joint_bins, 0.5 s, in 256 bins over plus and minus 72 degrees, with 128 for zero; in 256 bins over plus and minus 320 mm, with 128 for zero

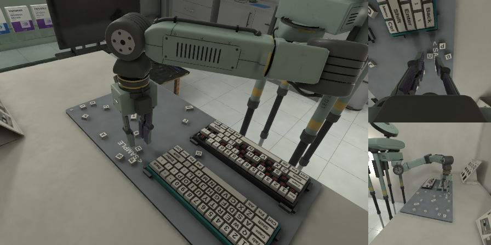R joints -42 107 89 90 -107 -91 -138, 769 -41 60, 0 0 -100, 100 -1 0, 26. Torso joints 618. Camera 949 334 440, -51 -59 -62, -79 60 8

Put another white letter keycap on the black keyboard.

128 124 131 130 132 131 127 55 128
